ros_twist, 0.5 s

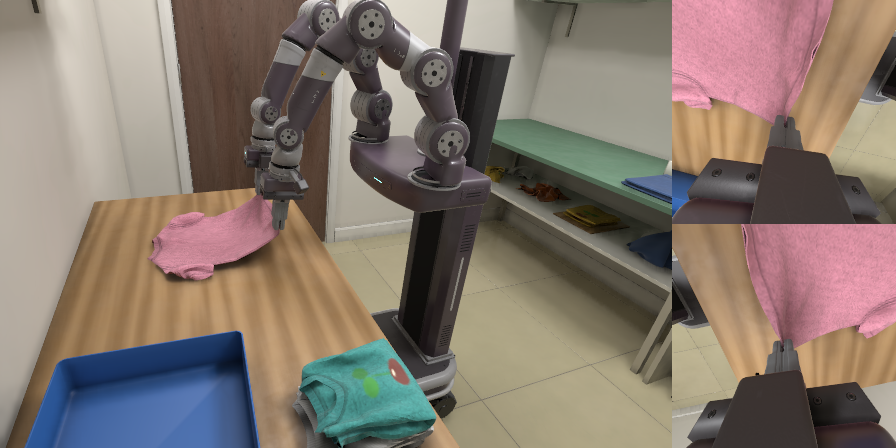R 434 -109 875, 10 1 -100, 100 0 10, 3. L 436 109 874, 11 -2 -99, -99 0 -11, 3. Base. Camera 646 966 1326, -35 -82 -45, -93 36 5

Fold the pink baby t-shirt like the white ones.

right_twist: {linear: {x: -0.095, y: 0.000, z: -0.089}, angular: {x: 0.00, y: 0.07, z: 0.00}}
right_gripper: {position: 0.000}
left_twist: {linear: {x: -0.096, y: 0.000, z: -0.089}, angular: {x: 0.01, y: 0.08, z: 0.00}}
left_gripper: {position: 0.005}
cmd_vel: {linear: {x: 0.000, y: 0.000}, angular: {z: 0.000}}
